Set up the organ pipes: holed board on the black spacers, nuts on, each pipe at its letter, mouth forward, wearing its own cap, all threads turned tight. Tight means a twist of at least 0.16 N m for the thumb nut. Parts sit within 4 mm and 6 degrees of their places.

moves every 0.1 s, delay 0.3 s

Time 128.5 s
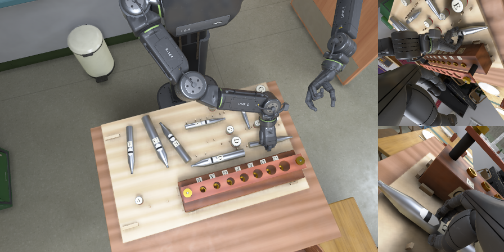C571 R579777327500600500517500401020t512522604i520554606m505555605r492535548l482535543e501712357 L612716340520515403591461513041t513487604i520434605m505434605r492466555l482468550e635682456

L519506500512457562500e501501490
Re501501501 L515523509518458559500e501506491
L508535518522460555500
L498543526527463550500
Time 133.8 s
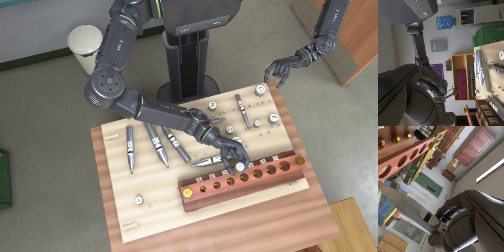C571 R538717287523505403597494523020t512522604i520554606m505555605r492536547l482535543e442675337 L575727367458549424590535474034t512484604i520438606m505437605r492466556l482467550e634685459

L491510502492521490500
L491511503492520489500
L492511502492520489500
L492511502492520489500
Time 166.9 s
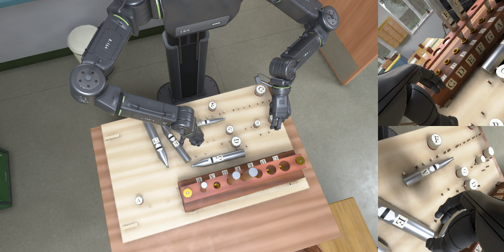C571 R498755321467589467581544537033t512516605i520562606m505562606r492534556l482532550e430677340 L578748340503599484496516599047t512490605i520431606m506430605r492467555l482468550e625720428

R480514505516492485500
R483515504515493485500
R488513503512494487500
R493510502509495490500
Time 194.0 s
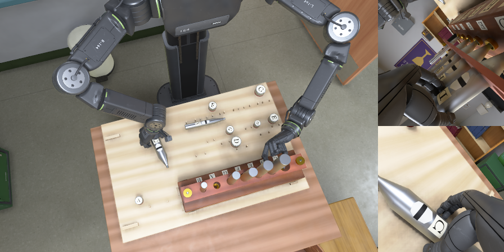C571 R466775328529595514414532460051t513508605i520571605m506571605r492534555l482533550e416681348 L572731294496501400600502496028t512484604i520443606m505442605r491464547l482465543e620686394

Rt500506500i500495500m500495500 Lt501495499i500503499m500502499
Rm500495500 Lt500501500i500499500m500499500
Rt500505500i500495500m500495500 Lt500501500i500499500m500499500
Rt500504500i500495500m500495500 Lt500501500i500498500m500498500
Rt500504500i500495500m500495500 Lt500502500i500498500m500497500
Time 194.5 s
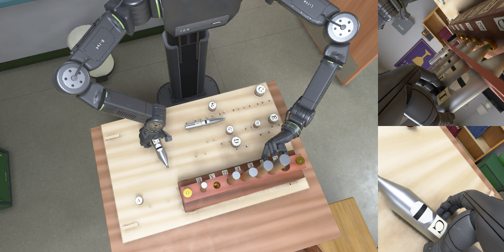C571 R466776328529595514414532460046t513510605i520569605m506569605r492534555l482533550e416681348 L572732294496501400600502496029t511484604i520443606m505442605r491464547l482465543e620686394

Rt500504500i500495500m500495500 Lt501504500i500494500m500495500r500500501l500500501
Rt500499500i500494500m500499500 Lt501502500i500494500r500501504l501502502
Rt500504499i500498499m500498499 Lt501499500r500501503l500501504
Rt501512498i499496499m499495498r499500498l501501499 Lr500501505l500501503
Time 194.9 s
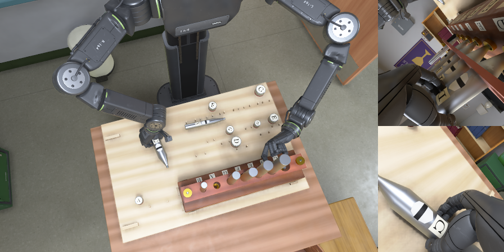C571 R466776328529595514414532460035t513515605i520563606m506563606r492534555l482533550e416681348 L572732294496501400600502496033t511486604i521441606m505440605r491464547l482465543e620687394

Rt501520495i499494498m499492497l501500498 Li499500500r500501504
Ri499492498r500500497l501500498 Lr500501504l500500503
Rt501518495i499490498m500490497l500500498 Lr500500502
Rt501517496r500500498l501500498
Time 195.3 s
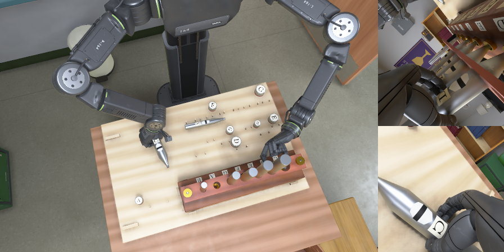C571 R466776328529595514414532460034t513515605i520561605m506561605r492534555l482533550e416681348 L572732294496501400600502496040t512488604i521435606m505436605r491465551l482467546e620687394

Rr500500498l500500498 Lr500500501l501500501
Rr500500498
Rt501518496r500500498l500500498
Ll500500501
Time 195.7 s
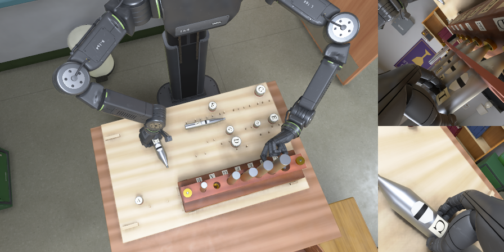C571 R466776328529595514414532460031t513517604i520561605m505561605r492534552l482533547e416681348 L572732294496501400600502496039t512487604i520435606m505436605r491466555l481467549e620686394

hold
Ri499491498r500501498l500501499
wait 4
Rr499501499l500501499
R499499501
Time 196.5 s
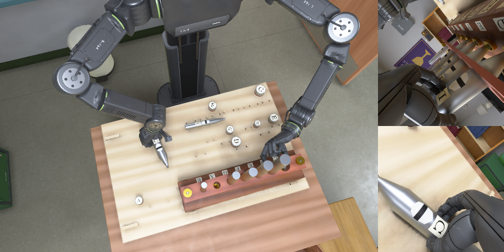C571 R466776328529595514414532460031t513517604i520561605m505561605r492535547l482534543e416681348 L572732294496501400600502496039t512487604i520435606m505436605r491466556l482467550e620686394

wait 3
L500499511
L501499520
L501498526502498502500
L501498526503495505500
L500498521505491509500
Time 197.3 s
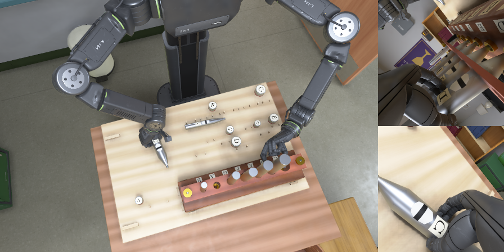C571 R466776328529595514414532460031t513517604i520561605m505561605r491535547l482535543e416681348 L572732296496501400600502496039t512487604i520435606m505436605r491466556l482467550e620686394

L500498517507488512500
L501498514509486514500e507506513
L501497513510485515500e506503511
L503497511510485515500
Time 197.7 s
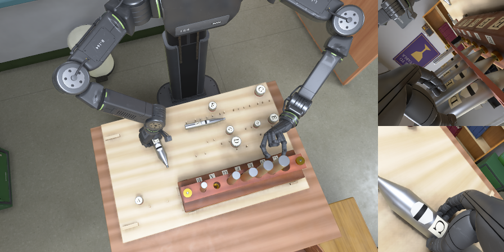C571 R466776328529595514414532460031t513517604i520561605m505561605r491535547l482535543e416681348 L572732303503505400600509503039t512487604i520435606m505436605r491466556l482467550e625688401

L504497510510484515500
L507497509511484515500
L508496507511484515500
L509496505510484515500
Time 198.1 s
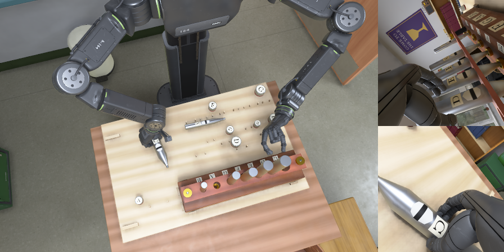C571 R466776328529595514414532460031t513517604i520561605m505561605r491535547l482535543e415682348 L574731307518518403594524522039t512487604i520435606m505436605r491466556l482467550e627689406

L510496503510484515500
L510497501510484515500
L511496500510484515500e497490493
L510496499510484515500
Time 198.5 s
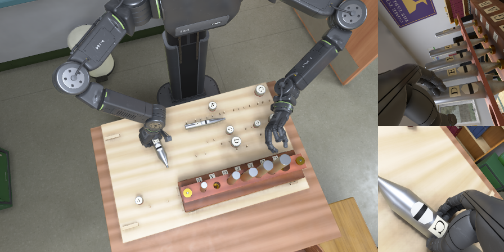C571 R466776328529595514414532460031t513517604i520561605m505561605r491535547l482535543e415682348 L577731309531534411583536542039t512487604i520435606m505436605r491466556l482467550e628688407

L511496498510484515500
L511496497511484515500
L511496497510484515500
L511497497510484515500
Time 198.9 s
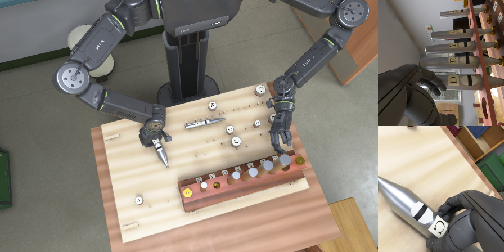C571 R466776328529595514414532460031t513517604i520561605m505561605r491535547l482535543e415682348 L581730309539550422566544561039t512487604i520435606m505436605r491466556l482467550e628686406

L511497496510484515500
L511497495510484515500
L511497495510484515500
L510498495511484515500e493488489
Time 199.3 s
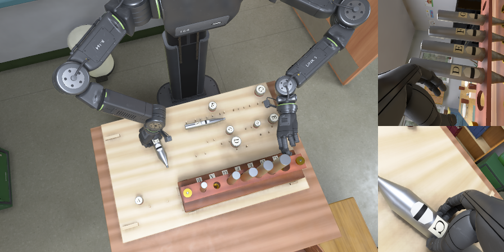C571 R466776328529595514414532460031t513517604i520561605m505561605r491535547l482535543e415682348 L585730308541566437545546577039t512487604i520435606m505436605r491466556l482467550e627683404

L511497494510484515500
L510498494510484515500
R500499501 L511498494510484515500
L511498494510484515500
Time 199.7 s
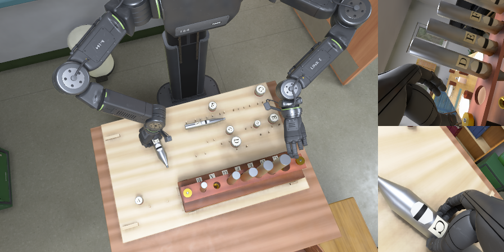C571 R466776328529595514414532460031t512517604i520561605m505561605r491535547l482535543e415682348 L589730306539580453522542588039t512487604i520435606m505436605r491466556l482467550e625680402

L511499493510484515500
L511500494510484515500
L511500493510484515500
L511501493510484515500
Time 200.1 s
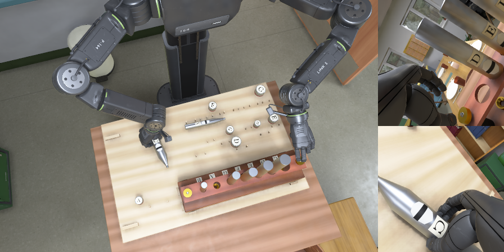C571 R466776328529595514414532460031t513517604i520561605m505561605r491535547l482535543e416681348 L592730304530590470498533595039t512487604i520435606m505436605r491466556l482467550e623677399

L511502494510484515500
L510504495510485515500e491498489
L509505495510485514500
L506505497508488512500
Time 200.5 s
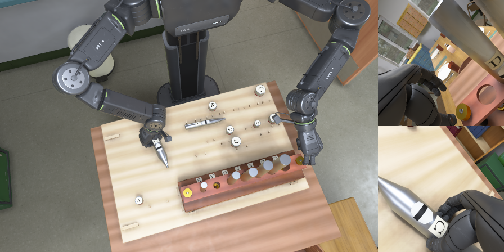C571 R466776328529595514414532460031t513517604i520561605m505561605r491535547l482535543e416681348 L595731302518597486475519595039t512487604i520435606m505436605r491466556l482467550e621676395

L503504498506491509500
L502503500503495505500
L501501501
hold
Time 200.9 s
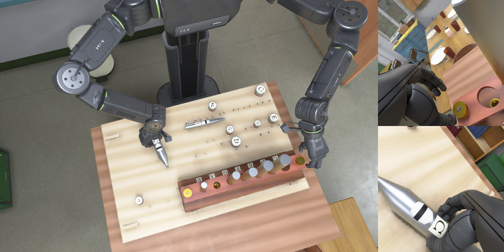C571 R466776328529595514414532460031t513517604i520561605m505561605r491535547l482535543e416682348 L598733301503600498458503591039t512487604i520435606m505436605r491466556l482467550e618676392

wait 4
L501500501
hold
hold
hold
L500506502500499500500
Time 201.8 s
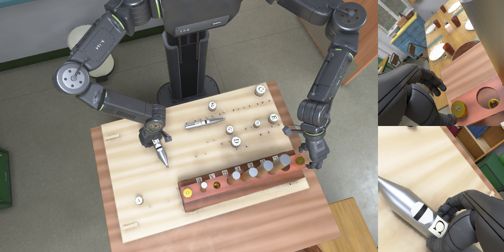C571 R466776328529595514414532460031t513517604i520561605m505561605r491535547l482535543e416682348 L598733300500600500455500589039t512487604i520435606m505436605r491466556l482467550e618676391

L500514502
L501521502500499500500
L501524502500499500500
L500523502
L500518502
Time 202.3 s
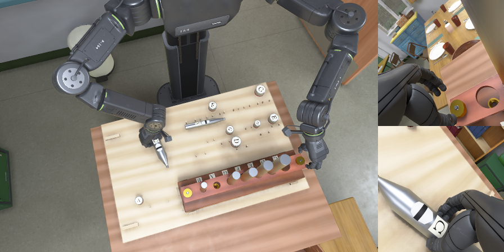C571 R466776328529595514414532460031t513517604i520561605m505561605r491535547l482535543e416682348 L598735301500600500455500589039t512487604i520435606m505436605r491466556l482467550e618677391

L499511502
hold
hold
L500500501
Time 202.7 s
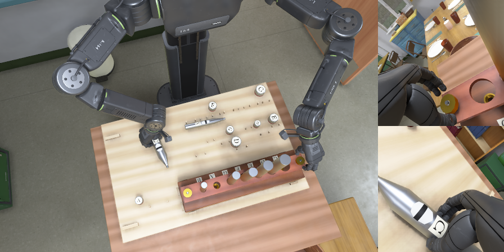C571 R466776328529595514414532460031t513517604i520561605m505561605r491535547l482535543e416682348 L598743301500600500454500589039t512487604i520435606m505436605r491466556l482467550e617681390

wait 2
L500499502t501495500i500506500m500505500
hold
Lt500495500i500506500m500505500
Lt500496500i500507500m500505500
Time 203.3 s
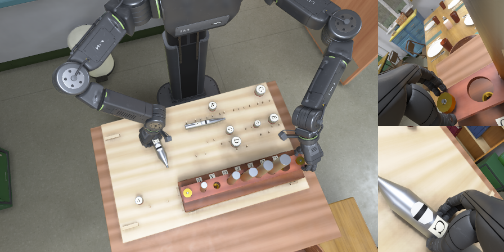C571 R466776328529595514414532460031t513517604i520561605m505561605r491535547l482535543e416682348 L598745301500600500454500589039t512487604i520435606m505436605r491466556l482467550e617682390

Lt500496500i500507500m500505500
Lt500499500i500502499m500505500
Lt500494499i500505498m500502499
Lt502481495i499511497m500507497r500500498l501500498
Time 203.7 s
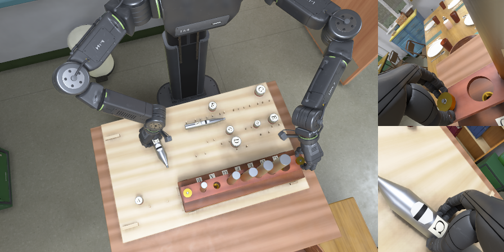C571 R466776328529595514414532460031t513517604i520561605m505561605r491535547l482535543e416682348 L598744301500600500454500589027t513482604i520442606m505442605r491466556l482467550e617682390

Lt503470489i498517495m500513494
L499499502t504469488i497518494m499514494r500500497
Lt503477492i497514495m499510495l501500498
L499499501500501500500t503479493m499509496r500500498
L499499501500509500500r500500498l500500498e502497502
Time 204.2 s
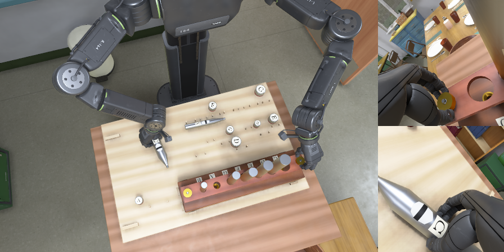C571 R466776328529595514414532460031t513517604i520561605m505561605r491535547l482535543e416682348 L598744301500600500454500589023t512479604i521444606m505444605r491466554l482467549e617682390

L499499502500518500500r500500498l500500498
L500499502500525500500
L500499502500528500500i499514496r500500498l500500498
L499499502499528500500t501476492i499516495m501510496r500500498
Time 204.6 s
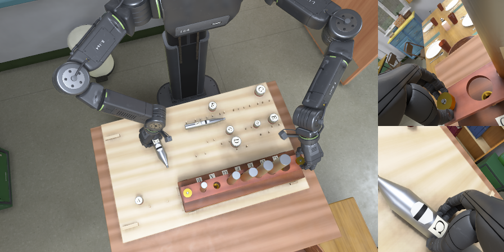C571 R466776328529595514414532460031t513517604i520561605m505561605r491535547l482535543e416682348 L598745301500600500459500591022t512479604i519444606m504444604r492467552l482467546e617682390

L499498502499527500500t501473490i499518494m501511496r500499498l500499498
L499498501499519500500t500471488i498520493m500512495
L498498501500511500500r500499499
Rt502518496m500491498r500501500 Lr500499499l500499499
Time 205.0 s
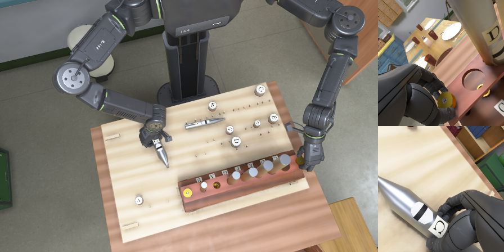C571 R466776328529595514414532460031t512517604i520561605m505561605r491535547l482535543e415682348 L599745301500600500489500599022t515478604i520443606m505445604r492467549l482467544e620682393

L498499502t499471488
hold
hold
L499499502500507500500r500499499
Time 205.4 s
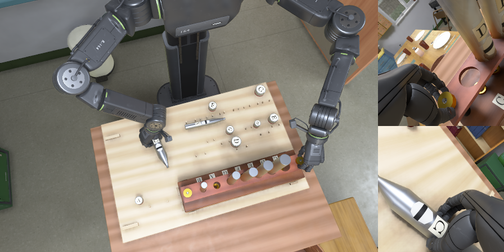C571 R466776328529595514414532460031t513517604i520561605m506561605r491535547l482535543e415682348 L599745301501600500502500600021t515478604i521444606m504446604r492465548l482465543e620682394

L499499502500515500500
L499499502500520500500e499505499
Re504497497 L499498502499521501500
L499498502499515500500t497472488
L499498502499509500500
